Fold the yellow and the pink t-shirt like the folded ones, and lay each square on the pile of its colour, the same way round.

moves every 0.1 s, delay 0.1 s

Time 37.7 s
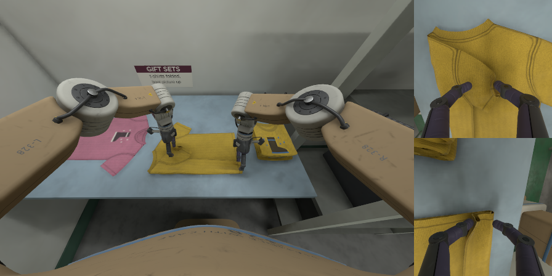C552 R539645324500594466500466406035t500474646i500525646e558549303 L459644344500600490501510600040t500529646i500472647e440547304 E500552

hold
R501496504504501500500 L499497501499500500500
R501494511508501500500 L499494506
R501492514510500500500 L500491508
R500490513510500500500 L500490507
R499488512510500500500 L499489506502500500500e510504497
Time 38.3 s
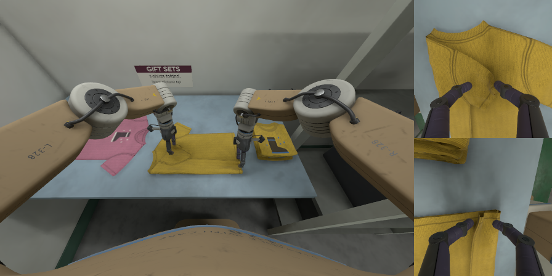C552 R539644329500597475499475403035t500474646i500525646e562546304 L459643347500599489501511599040t500529646i500472647e445549303 E500552

R497487512510500500500 L499488504504499500500
R494486511509500500500 L497488502505499501500
R491483511509500500500 L496486502505500500500
R490482510509500500500 L496484501505501500500
R490482510509500500500 L496484501505500500500
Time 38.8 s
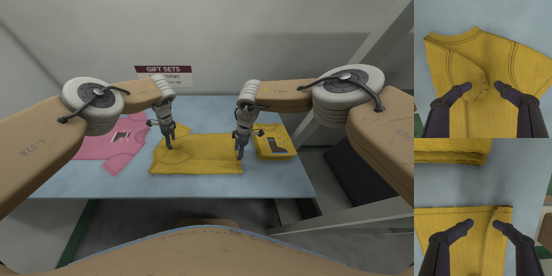C552 R536637337500600494499494400035t500474646i500525646e567539305 L458637351500600496500504600040t500529646i500472647e440543305 E500552

R493488505506500500500 L498489499
hold
L500498497
hold
hold
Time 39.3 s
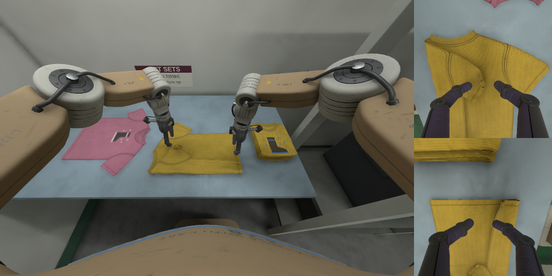C552 R533633340500600501499501400035t500474646i500525646e568537305 L458633352500600500500500600040t500529646i500472647e437541305 E500552

hold
R500499499
hold
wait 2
B502500499
B508501495
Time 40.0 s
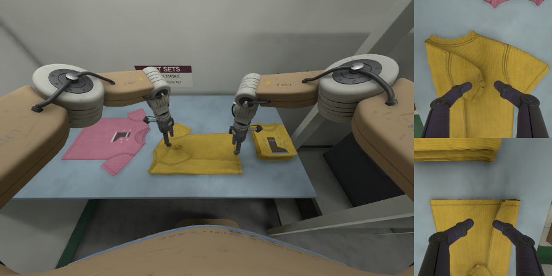C552 R533633340500600500499500400035t500474646i500525646e567537305 L457633352500600500500500600040t500529646i500472647e437541305 E500552

B516502491
B523503487
B529503483
B533504480
B535504479
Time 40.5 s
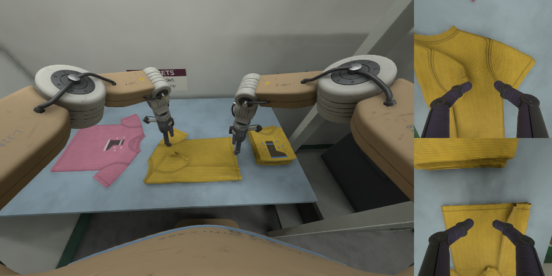C552 R533633340500600500499500400035t500474646i500525646e567537304 L457633352500600499500501600040t500529646i500472647e437541303 E500552

B535504479
B533504480
B528504483
B523503487
B515502492
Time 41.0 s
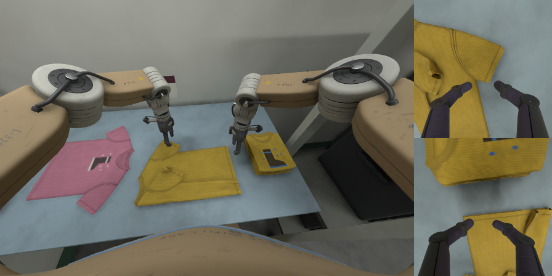C552 R533633340500600500499500400035t500474646i500525646e567537304 L457633351500600499500501600040t500529646i500472647e437541303 E500552

hold
hold
hold
hold
hold
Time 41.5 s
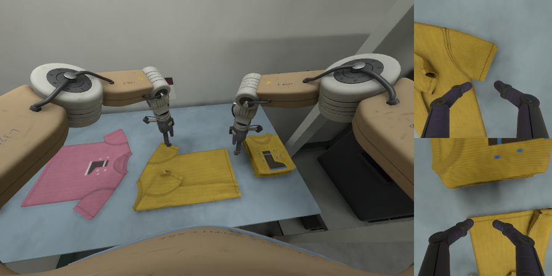C552 R533633340500600501499501400035t500474646i500525646e568536306 L457633352500600500500500600040t500529646i500472647e437540306 E500552

hold
hold
hold
R494504502500498502500t500502500i500497501 L489504499500498500500t500496500i500504500
R487510506500496504500t500505499i500494499 L479510501500497500500t500495499i500508498
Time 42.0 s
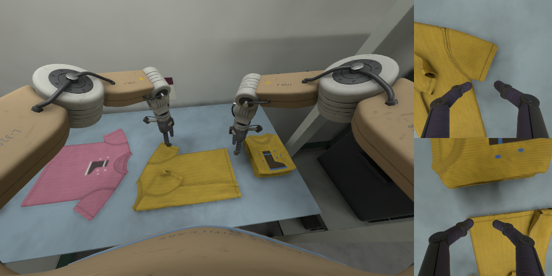C552 R533633340499600500499500400034t500475646i500525646e567537305 L457633352500600500500500600040t500529646i500472647e437541305 E500552

R485513508500496504500t500502500i500498500 L475513501500496500500t500497500i500503500
R486512507500496505500t500506499i500492498 L477512501501496500500t500493498i500510497
R489511505500496505500t500499501i500501501 L481511501501496500500t500500501i500499501
R492510503500496505500 L485510500501496500500t500502501
R494510502500496505500t500497500 L490510499501496500500
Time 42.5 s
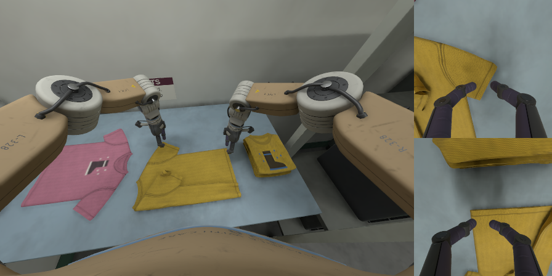C552 R525641345490600499508499400027t500478646i500521646e560545304 L445641354500600500492500600029t500524646i500478646e432547305 E500552

R497511501501496504500 L493510497500496500500
R499511500501497503500 L497510497
R501510499 L500510497i500499500
R501509498 L500509497
R501509497500500500500 L500509497
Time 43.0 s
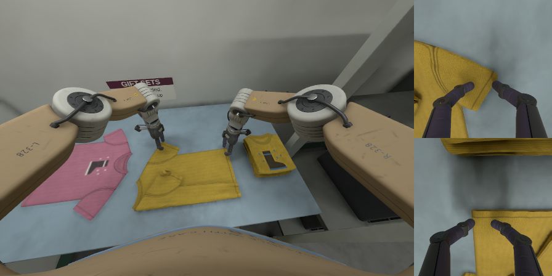C552 R524647346486599499512500401029t500477646i500522647e558549303 L443647354501600500488500599032t500525646i500476647e434551304 E500552

R501508497 L500508497
R501507497 L500507496
R500504498 L500503497
hold
hold
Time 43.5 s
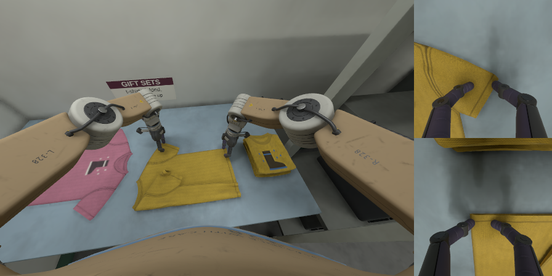C552 R524651346486599498512500401029t500477646i500522646e555553302 L443651355500600500488500599032t500524646i500475646e438556303 E500552

hold
R501500497t500504500i500496500 L500501494t500496500i500505500
R502500495 L500501493
R502500495t500504500i500496500 L500501492t500495500
R502500495t500504500i500496500 L500501492t500496500i500504500
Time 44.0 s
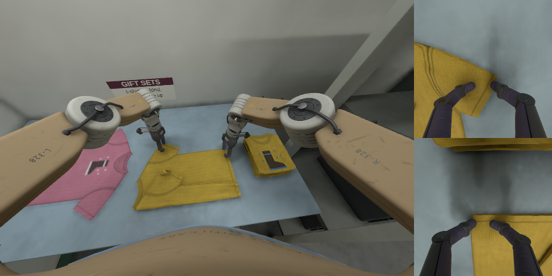C552 R524651345486599498512500401022t500480646i500519646e556553302 L443651354500600500488500599025t500521646i500479646e437556303 E500552

R501500495t500504501i500497501 L500501491t500496500i500504500
R501500495t500504501i500497501 L500500491t500496501i500504501
R501500495t500505500i500497501 L500500492t500497501i500503501
R502500495t500506500i500496501 L500500492t500496501i500503501
R502500495t500505500i500496501 L500501491t500495500i500504500
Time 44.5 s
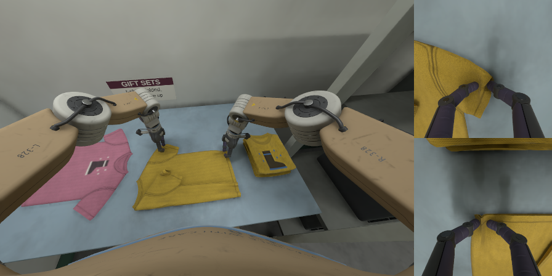C552 R524651344486599499512500401010t500487646i500513646e558552303 L444651353500600501488499599013t500515646i500485646e433554304 E500552

R501500495t500505500i500496501 L501501492t500495500i500504500
R501500495t500505500i500496500 L500501492t500495500i500504500
R502501495t500506500i500495500 L500500492t500496501i500504501
Rt500502499i500495500 Lt500496500i500504500
R501501496t500503498i500498499 L500501495t500501500i500505500
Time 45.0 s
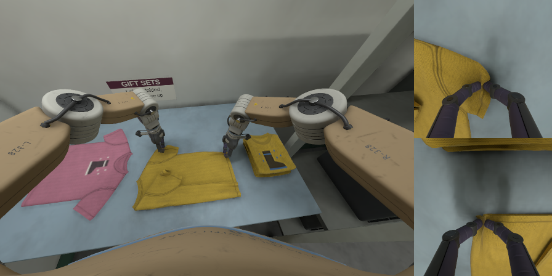C552 R524651343486599499512501401001t500492647i500509647e560552303 L444651351500600501488499599001t500508646i500490647e429552304 E500552

Rt500514493i500484492 Li500506499
Rt500523488i500472483 Lt500499499i500502499
Rt500529483i500464476 Lt500489495i500514493
Lt500479490i500526484
Lt500473485i500535476
hold
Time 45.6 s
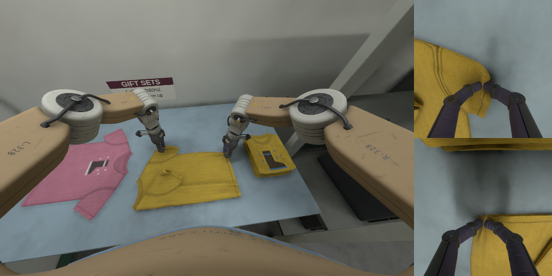C552 R524651343486599499512500401000t500492646i500509646e560552303 L444651350501600500488500599000t500508646i500492646e429552304 E500552

R502500497 L500499496
R502496496501500500500 L500492494501499501500
R502491495503500500500 L500484493502499501500
R501487494505500501500 L500478493502500500500
R501486494505500501500 L501477491502501500500
R501487494505500501500 L501478489502500500500
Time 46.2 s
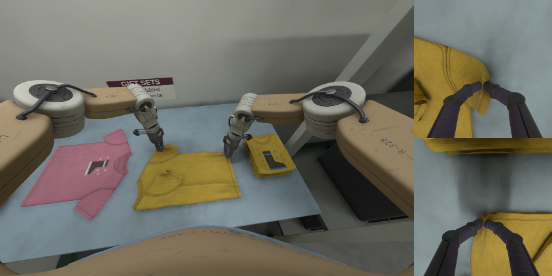C552 R525647341485599504512505401000t500492646i500509646e566548304 L444645348500600503488497599000t500508646i500492646e423547304 E500552

R501488494505500501500 L501480489502500500500
R502490493504500501500 L501482489502500500500
R501491493504500500500 L502484488502500501500
R501491493506500500500 L502484486503500501500
R502491493507500501500 L502484483504500500500
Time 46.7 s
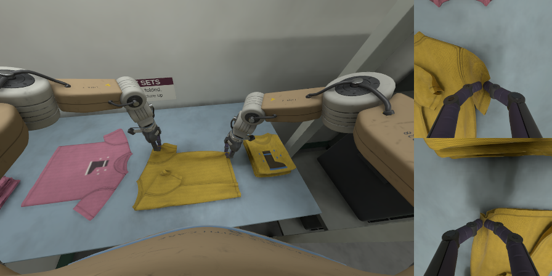C552 R525642339485598512512514402000t500492646i500509646e574544305 L444636343499600508488492599000t500508646i500492646e413540303 E500552

R502492491507500501500 L503484481505500500500
R501493490507500501500 L503485478504500501500
R501494491507500501500 L503487477504500501500
R502494490507500501500 L503488476504500501500
R502495490507500501500 L503491475504500500500
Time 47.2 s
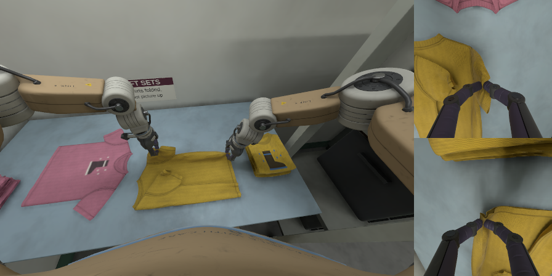C552 R526639335483595526512529405000t500492647i500509646e582541305 L446628332498598517488483598000t500508646i500492646e404535300 E500552

R501497491507500501500 L504494476504500500500
R501499491506500501500 L503497476504500501500
R502500491506500501500 L504500476505500501500e504498502
R502502491506500501500 L504503475505500501500e508496503
R502503491507500501500 L503504475504500501500e509498503
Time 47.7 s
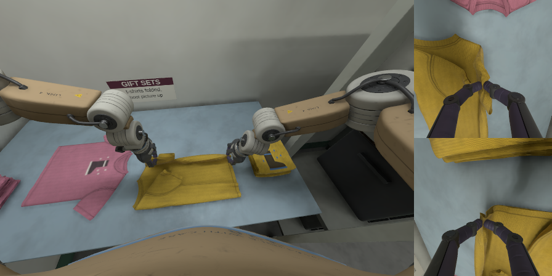C552 R526639331481591536511539408000t500492647i500508646e584542304 L447627321497597525488475596000t500508646i500492646e403534300 E500552

R501503491507500501500 L503505475503500501500e511503505
R501503491507500501500 L503506475504500501500e516502505
R501504492506500500500 L503506478504500501500e520500506
R501504494506500501500 L503507480504500501500e522503508
R501504494506500501500 L503509481504500501500e524508507
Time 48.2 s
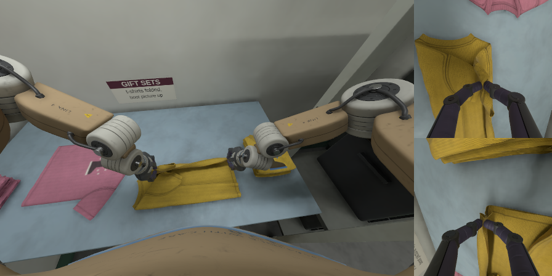C552 R526641328480586547511549414000t500492647i500508646e585546304 L449630309496595532489467594000t500508646i500492646e410534303 E500552

R501504495505500500500 L503510483504500500500e525507505
R500505496504500500500 L502511484504500500500e527507506
R500506496504500501500 L501513485504500501500e529513505
R501506496505500501500 L501515486503500501500e527519501
R500506497505500501500e504512496 L502516487503500501500e529518500
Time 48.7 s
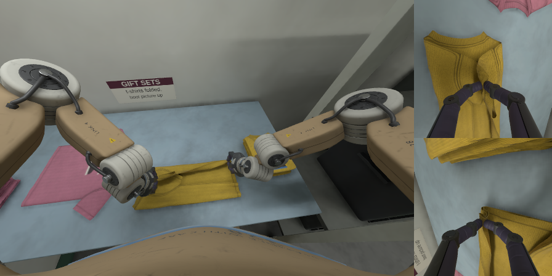C552 R527644326479582554510557418000t500492647i500508646e585550303 L450637301495592539489461591000t500508646i500492646e425538306 E500552

R500507498504500500500e505513495 L502517488504500501500e533517499
R500507498504500500500e504511495 L502517490504500500500e528519496
R500505497 L501511493
hold
hold
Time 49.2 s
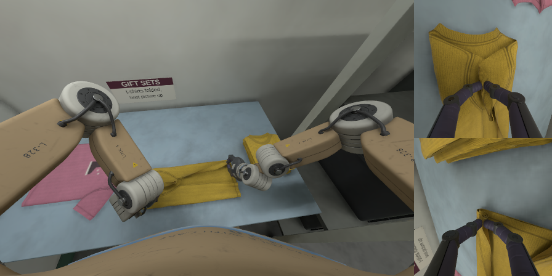C552 R526648326479578559510561422000t500492647i500508646e587557301 L450645297495590543489456589000t500508646i500492646e439548305 E500552

hold
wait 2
R500498500 L500499499
R499498500 L500499500
hold
hold
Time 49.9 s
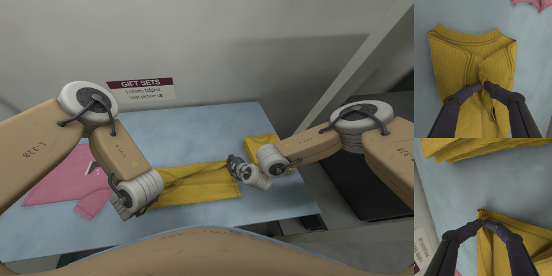C552 R526647326479578559510562422000t500492647i500508646e587557301 L450645298495590543489456589000t500508646i500492646e439548305 E500552

hold
R499499499497500500500t500525486i500468480 L499499498498500500500t500478487i500531480
R500498500493500499500t500510493i500484491 L499499498496500500500t500492494i500515491
R500498500492500499500t500494498i500504499 L500499499494500499500t500508499i500494499
R500498499492500499500t500488500i500512501 L501498499494500499500t500514501i500486501e469496501
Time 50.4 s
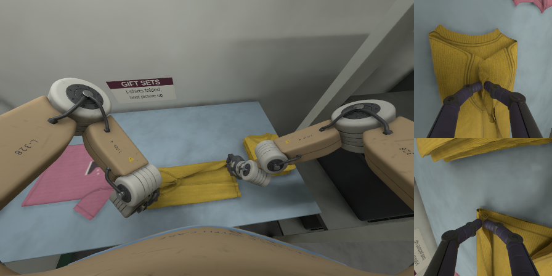C552 R526647326479582554510556418000t500491646i500508645e587556302 L450645298495592540489460591000t500509645i500492646e435547305 E500552

R500498498492500499500t500487501i500515502 L500498498494500499500t500515502i500483502
R500498498492500499500t500492501i500510502 L500498498494500499500t500508501i500489501e472500497
R500498498492500499500t500498500i500504500 L500498498495500499500t500502500i500496500
R500498497492500499500 L500499497494500499500e478501496
R501498496491500499500i500499500 L501499497494500499500e478503496
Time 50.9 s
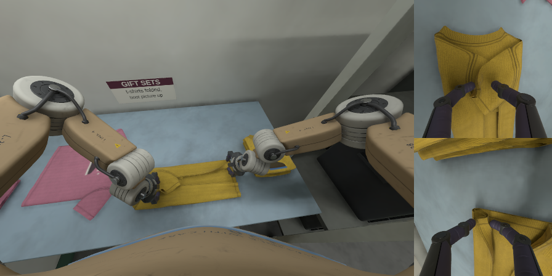C552 R526647325481590540511542410025t500479646i500521646e587553302 L450645297496596528488471595029t500523646i500478646e420546304 E500552

R501499494490500499500 L501499495493500499500
R501499492490500498500 L501499493493500499500
R501499490491500498500 L501499491493500499500
R501499489491500499500 L501499490493500499500
R501499489491500499500 L502499490493500499500
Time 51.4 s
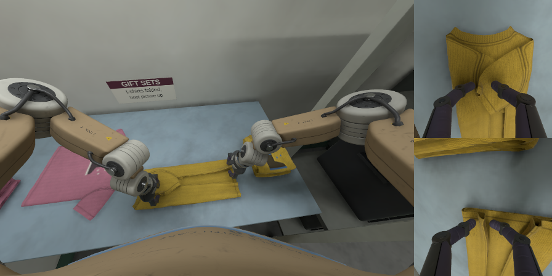C552 R527648321483595525512527405024t500479646i500520647e585551303 L451645294498598517488483598029t500523646i500478646e414546303 E500552

R501499490491500499500 L502499490493500499500
R501498492491500499500 L501498491493500499500
R501495494492500499500 L501496492495500499500
R502491494493500499500 L501493493496500500500
R502487495493500499500 L501488494497500500500
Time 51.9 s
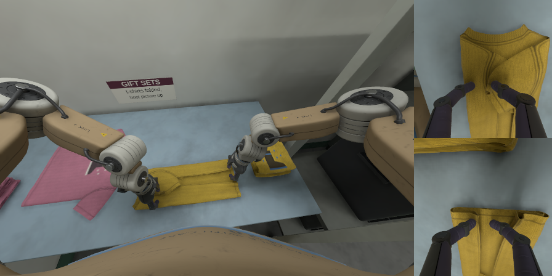C552 R528647317484598510512512401024t500479646i500520647e584550303 L451645289499600506488494599029t500523646i500478646e411545302 E500552

R503482496493500499500 L501483494497500500500
R503478496494500499500 L500480494497500500500
R502477497494500499500 L500479495497500500500
R501484498 L501486496
hold
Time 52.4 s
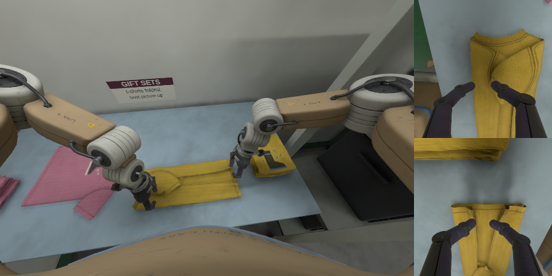C552 R529637315486599499512501401024t500479646i500520647e585544304 L451636287500600501488499599029t500523646i500478646e410539303 E500552

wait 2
L500499499
hold
R501500499 L500499500
hold
L501499499
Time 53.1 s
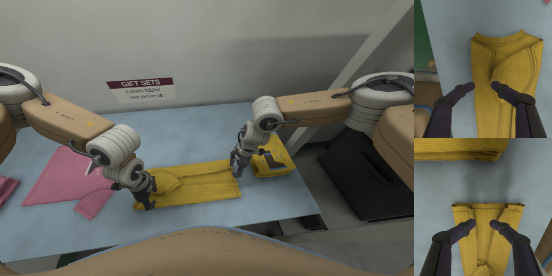C552 R529637315486599498512500401024t500479646i500520647e585543304 L451636287500600500488499599029t500523646i500478646e410538303 E500552

hold
hold
R495498499501504503500t500495500i500506500 L501499506500505499500t500503500i500496500
R489497500501509506500 L502498514500509498500
R485497502502511507500 L503497520500511498500t500503500i500497500
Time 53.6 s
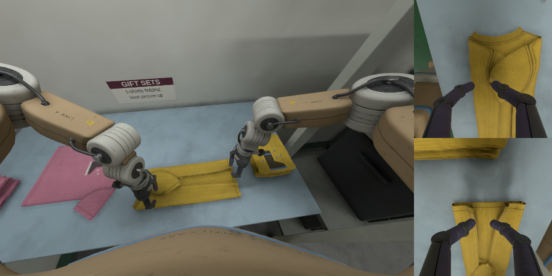C552 R527637315483599500508501400030t500476646i500522647e585543304 L452636289500600500493500600032t500525646i500476646e410538303 E500552

R484497503502510506500t500498500 L503497523500511499500
R482498502502510507500 L504498526500511499500
R481498502502510507500 L504498527500510499500
R479497503502510507500 L505497529500510499500
R477497504502510507500 L505497530500510499500
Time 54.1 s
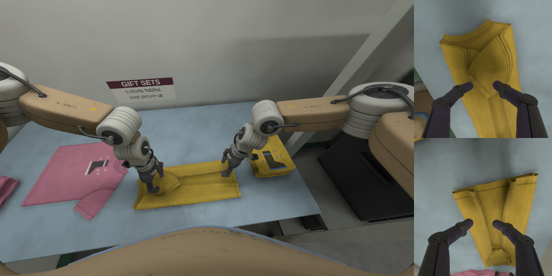C552 R516636317471596508487504401036t500473646i500526647e586548303 L454635304503600499514501599036t500527646i500474647e408536302 E500552

R476496504502511507500 L504497530500510499500
R476496503502510507500 L504497530500510499500
R476497503502510506500 L505497530500510499500
R476497503502510507500 L505497530500510499500
R477497504502510507500 L504497530501510498500
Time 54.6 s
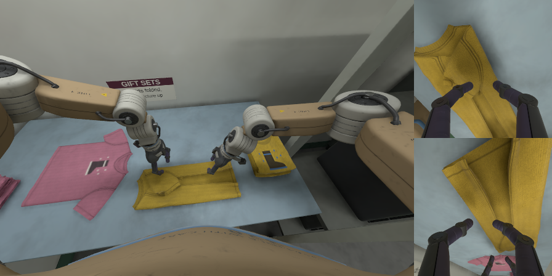C552 R504635320463592516469504405036t500473646i500526647e582551303 L456635319504600497530501595036t500527646i500474647e411535303 E500552

R477497503503510507500 L505497529501510498500
R478497503503511507500e488508499 L505497529500510499500e522498505
R479497503502511507500e488507499 L505497528500511499500
R482497502502510506500 L504497526501511499500
R482497502502510507500 L504498523501511499500
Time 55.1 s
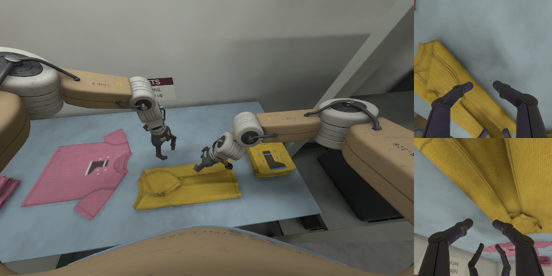C552 R492634322457586527451503413036t500473646i500526647e576556303 L458634335506600496548501588036t500527646i500474647e420534305 E500552

R485497501502510507500 L503498520500511499500
R488498500502510506500 L503498517500510499500
R493498500502506504500 L502498509
L501498502501502500500
hold
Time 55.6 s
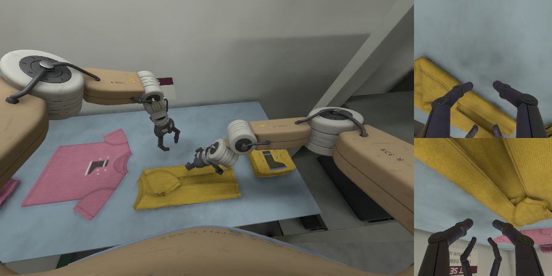C552 R486633324453581536439500421036t500473646i500526647e572561302 L460634344507600494561500579036t500527646i500474647e430535306 E500552

hold
hold
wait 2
L500498497
hold
hold
